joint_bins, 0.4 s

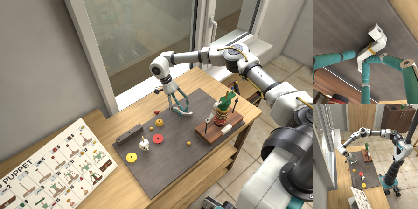R joints 93 30 -111 58 -73 101 -77, 541 -224 31, -49 -11 -87, 23 -97 0, 16, tips 0 -29 200, 6 4 200, -6 4 200. Torso joints 314. Base. Camera 67 329 950, 51 -40 -76, -68 -73 -7

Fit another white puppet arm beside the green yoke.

128 128 128 128 127 128 127 22 128 128 128 128 128 128 128 128 128 128 128 128 128
